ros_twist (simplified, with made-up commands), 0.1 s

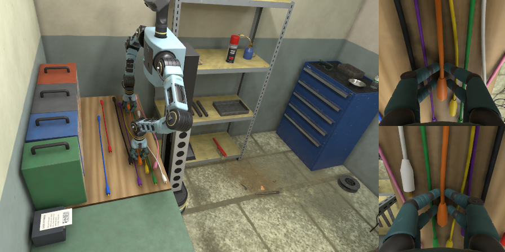R 179 -209 868, 0 -1 -100, 100 -5 0, 4, tips 19 -9 130, 19 12 131, -19 16 131, -19 -14 130. L 215 261 867, 0 1 -100, -100 9 0, 4, tips 18 10 130, 19 -10 130, -19 -15 130, -19 15 131. Base. Camera 457 1322 1916, -36 -72 -60, -93 35 13

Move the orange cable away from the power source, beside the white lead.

right_twist: {linear: {x: 0.000, y: 0.000, z: 0.000}, angular: {x: 0.00, y: 0.00, z: 0.00}}
right_gripper: {position: 0.000}
right_thumb: {thumb_x: 0.000, thumb_y: -0.090, thumb_z: 0.070}
right_index: {index_x: 0.000, index_y: 0.090, index_z: 0.100}
right_middle: {middle_x: 0.000, middle_y: 0.090, middle_z: 0.090}
right_ring: {ring_x: 0.000, ring_y: -0.090, ring_z: 0.100}
left_twist: {linear: {x: 0.000, y: 0.000, z: 0.000}, angular: {x: 0.00, y: 0.00, z: 0.00}}
left_gripper: {position: 0.000}
left_thumb: {thumb_x: 0.000, thumb_y: 0.090, thumb_z: 0.060}
left_index: {index_x: 0.000, index_y: -0.100, index_z: 0.100}
left_middle: {middle_x: 0.000, middle_y: -0.100, middle_z: 0.090}
left_ring: {ring_x: 0.000, ring_y: 0.090, ring_z: 0.100}
cmd_vel: {linear: {x: 0.000, y: 0.000}, angular: {z: 0.00}}
